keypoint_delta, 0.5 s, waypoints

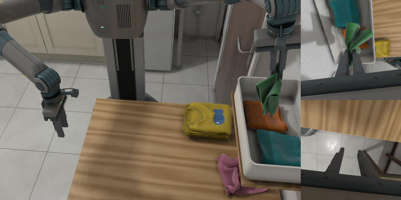R -363 992 753, 0 100 -7, -8 -7 -99, 42. L 380 646 696, 22 97 2, -97 22 14, 10. Base. Camera 1184, -1 74 68, 100 1 0

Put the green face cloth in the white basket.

R500500500 L560534500518498505508497508 B500500500
